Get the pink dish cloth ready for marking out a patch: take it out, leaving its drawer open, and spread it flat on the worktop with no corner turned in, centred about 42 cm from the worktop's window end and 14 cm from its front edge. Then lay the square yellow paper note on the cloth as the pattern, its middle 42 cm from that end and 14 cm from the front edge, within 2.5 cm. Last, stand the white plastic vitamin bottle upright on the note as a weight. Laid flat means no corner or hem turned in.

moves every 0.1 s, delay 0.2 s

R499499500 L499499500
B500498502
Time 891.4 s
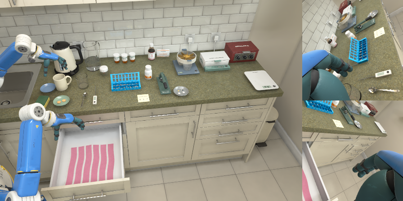C542 R409708431500600500580500561096t515488623i521606624m504606625e390705346 L368693529500600500420500440096t515512623i521394624m504394625e284696514

B500493506
B500486512
B500479519
R502499495 B500472526
B500466531
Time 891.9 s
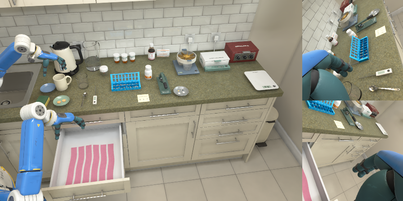C542 R410708432500600500577500563096t515488623i521606624m504606625e396705345 L366693529500600500423500437096t515512623i521394624m504394625e283696510

B500459537
B500454542
B500449547
B501445551
B502439556
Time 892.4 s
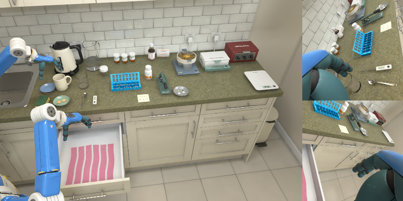C542 R420708432500600500568500574096t515488623i521606624m504606625e417705345 L363693522500600500432500426096t515512623i521394624m504394625e282696492

B502435560
B502432563
L501498497 B502430565
B502428566
B502428566
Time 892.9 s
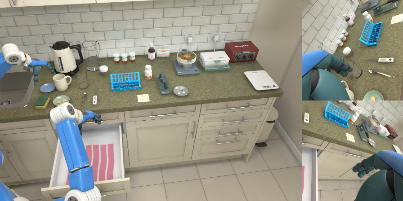C542 R433708436500600500549500587096t515488623i521606624m504606625e450705351 L357693511500600500451500413096t515512623i521394624m504394625e286696464

B503427568
B503427568
B503427567
B502430564
B502432563
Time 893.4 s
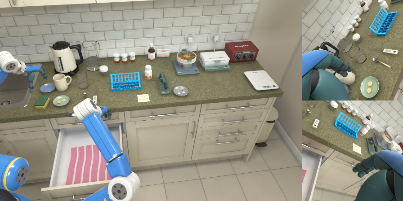C542 R447708444500600500526500597096t515488623i521606624m504606625e485705366 L355693498500600500474500403096t515512623i521394624m504394625e297696434

B502435560
B502439557
B501442553
B501446550
B501451545
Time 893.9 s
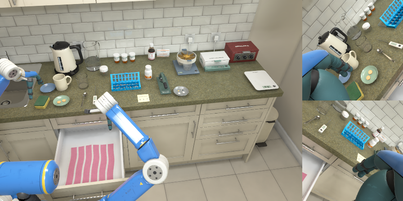C542 R457708454500600500504500600096t515488623i521606624m504606625e511705386 L356693486500600500496500400096t515512623i521394624m504394625e313696411

B500458539
B500464534
B500470528
B500476522
B500483516
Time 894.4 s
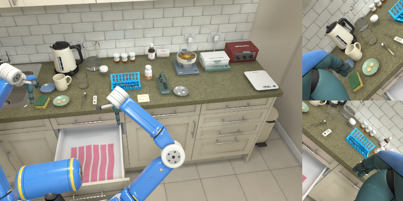C542 R462708462500600500490500599096t515488623i521606624m504606625e525705402 L358693479500600500510500400096t515512623i521394624m504394625e325696399

B500490509
hold
hold
hold
hold
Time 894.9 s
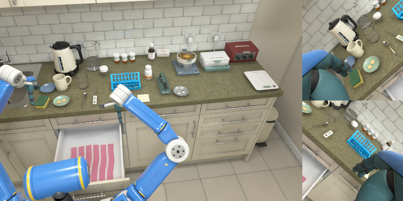C542 R463708464500600500487500599096t515488623i521606624m504606625e527705406 L358693477500600500513500401096t515512623i521394624m504394625e328696396

hold
hold
hold
hold
hold
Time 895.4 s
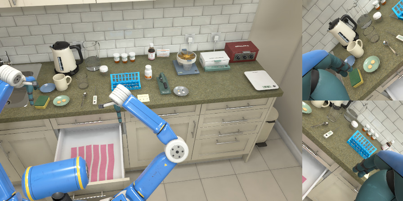C542 R463708463500600500487500599096t515488623i521606624m504606625e528705405 L358693477500600500513500401096t515512623i521394624m504394625e329696396

R498504500t500508501i500493501m500492500 L500505499t500492501i500507501m500508500
R496510503t500512501i500488501m500488500 L502512500t500489501i500512501m500512500
R493520506t500513501i500486501m500488500 L503522501t500487501i500514501m500512500
R490528509t500512500i500489500m500488500 L503531503t500488500i500511500m500512500
R486539513t500512500i500489500m500488500 L504543504t500488500i500511500m500512500
R483547515t500512500i500490500m500488500 L507552505t500488500i500511500m500512500e479518498
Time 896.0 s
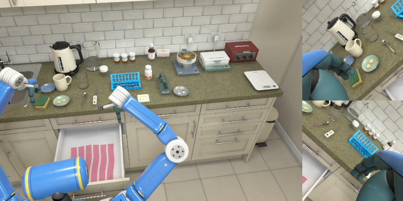C542 R461714465500600500487500599077t515501624i521592626m504594625e529707407 L359699478500600500513500401077t515499625i521408626m504406625e324699396

R482552517500501500500t500512500i500489500m500488500 L508558505500501500500t500488500i500511500m500512500
R482554517t500503500i500498500m500499500e498510513 L508560505t500497500i500502500m500501500
R481554517t501516498i500490499m500495499e496509515 L508561505t501484498i500510499m500505499
R481555517501500500500t500502500i500496500m500495500e494510517 L508561505t500497500i500504500m500504500
R481555517t500502500m500495500 L508561505501501499500t500498500
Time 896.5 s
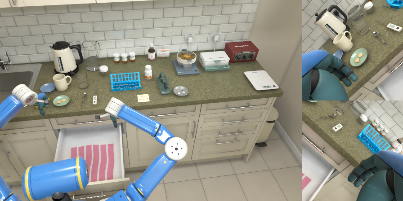C542 R453739473500600500488500599049t515515624i521579626m504580625e528712413 L362727481499600500512500401049t515485624i521421626m504420625e314709396

R482556517t500507499i500494499m500497500 L508561505t500493499i500506499m500503500
R482554518t500499500i500500499m500499500 L508560505t500501500i500499500m500501500e495518508
R481555518501501500500i500501500 L509561505i500498500e498516510
R482554518 L509560505
R482554517e482518525 L508560505
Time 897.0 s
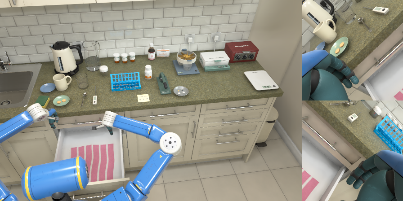C542 R443767483500600500488500599035t515523624i521572625m504574625e522720424 L366758484500600501511501401035t516477624i521428625m504426625e310718399

R482554517e481520524 L508561506
R483554518e480523524 L508561507
R485552519e480526523 L506560509501501500500
R488550520501501501500e482527520 L504558512
R491547520e482528518 L502556515
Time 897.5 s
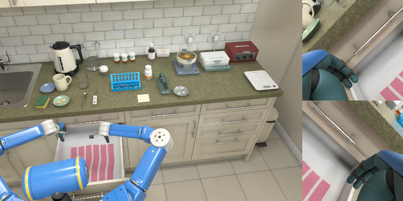C542 R434795492501600501489500599039t515520624i521574625m504574625e512730436 L370789487500600501511501401040t515480624i521426625m504425625e311729407

R494543519e483526515 L501553516
R497537517 L500545516
R498529514 L499537514
R499519510 L499525510
R500512506 L499516506
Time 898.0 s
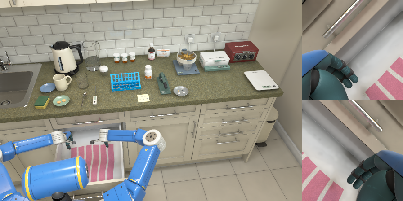C542 R430817501500600501490499599039t515520624i521574625m504574625e505742443 L371816495500600501510501401040t515480624i521426625m504425625e315742415

R500505503 L500507502
L500501500500500500500
L500498499
hold
hold
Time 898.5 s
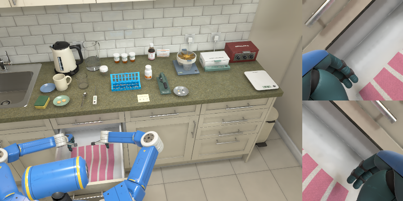C542 R430822504500600501490499599039t515520624i521574625m504574625e503745444 L370822498500600501510501401040t515480624i521426625m504425625e316745417

hold
hold
R501497499 L500497499
hold
L500497499
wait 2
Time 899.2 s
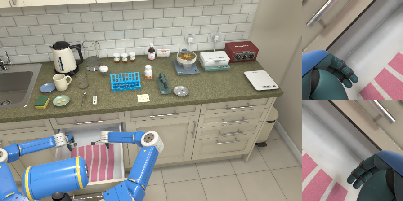C542 R430822504500600501490499599039t515520624i521574625m504574625e504744443 L370822498500600501510501401040t515480624i521426625m504425625e316745416

hold
R500506501500499500500 L500506500500499500500
R501514503 L500514500
R501524505499498500500 L500524501500498500500
R502527506500497500500 L501528501500497500500e508514507
R501525504e493515504 L501526501
R501519502 L501518500
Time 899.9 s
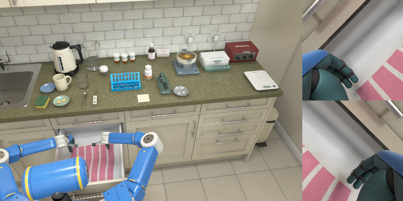C542 R430829506500600500488500599039t515520624i521574625m504574625e502750444 L370829498500600501512501401040t515480624i521426625m504425625e318750418

R500512500 L499511499
R500508499500500500500 L499509498
R500505499i500501500
R500505499 Lt499501500
Rm500501500
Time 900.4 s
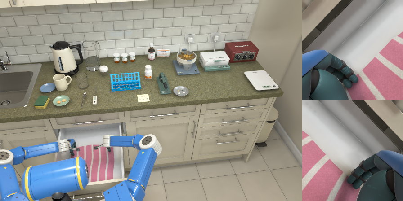C542 R430835507500600501486499599039t515520624i521574625m504574625e501753445 L370835498500600501514501401040t515480624i521426625m504426625e319753419

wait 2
R500504499t500499501
R500503499t500504500i500496500m500496500 L500503499t500496500i500505500m500505500
hold
Rt501505500i500496500m500495500 Li500505500m500505500
Ri500496500m500496500 Lt500497500i500505500m500505500
R501503499t500504500i500496500m500496500 Lt500497500i500505500m500504500
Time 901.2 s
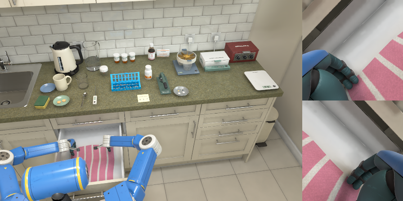C542 R430835507500600501486499599035t515521624i521571625m504571625e501753445 L371835498500600501514501401034t515478624i521429625m504430625e319753419

Rt500504500i500496500m500496500 Lt500496500i500505500m500504500
Rt500505500i500496500m500496500 Li500505500m500504500
Ri500496500m500496500 Lt500496500i500505500m500504500
Rt500505500i500496500m500496500 L499503500t500496500i500505500m500504500
Rt500505500i500496500m500496500 Lt500496500i500505500m500504500
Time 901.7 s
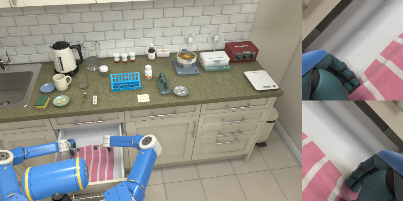C542 R430835507500600501486499599025t515526624i521565625m504565625e501753445 L371835498500600501514501401024t515475624i521436625m504436625e319753419

R501503500t500505500i500496500m500496500 Lt500496500i500505500m500504500
Rt500505500i500495500m500495500 Lt500495500i500505500m500504500
Rt500506500i500495500m500495500 Lt500495500i500505500m500504500
Rt500506500i500495500m500495500 Lt500495500i500505500m500504500
Rt500506500i500495500m500495500 Lt500495500i500506500m500504500
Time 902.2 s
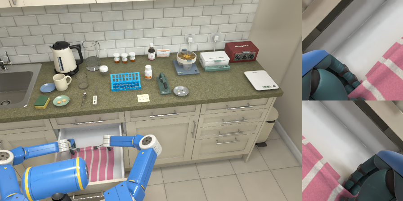C542 R430835507500600501486499599013t515531625i521559625m504558625e501753445 L370835499500600501514501401012t515470624i521444626m504442625e319753419

Rt500507499i500495500m500495500 Lt500495500i500506499m500505500
Rt500507499i500495500m500495500 Lt500495500i500506499m500505500
Rt500506500i500495500m500495500 Lt500495500m500505500
Rt500506500i500494499m500495500 Lt500499500m500505500
Rt501511496i499492497m500496498 Lt502483494i499511495m500504497
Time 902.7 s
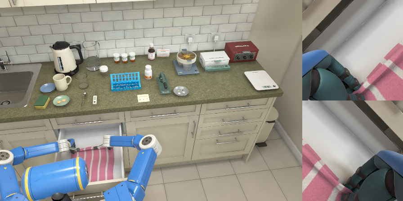C542 R430835507500600501486499599000t515537625i521552626m504551626e501753445 L370835498500600501514501401000t515465625i521450626m504449625e319753419

Rt503528488i498481492m501490495 Lt504467485i497520489m501509494
Rt506541477i496471485m501485491 Lt506456476i495527484m501512492
Rt506544475i497469483m501484491 Li495526484
hold
hold
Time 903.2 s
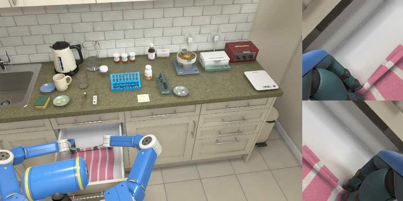C542 R430835507500600501486499599000t515538625i521550626m505548625e501753445 L371835498500600501514501401000t514463625i522452625m505453624e319753420

hold
Ri496470483
hold
R501501499 L499501499
R501497498 L499496498
R501488496 L499487496
R502475491 L500474492
R504462485e510476494 L503462486
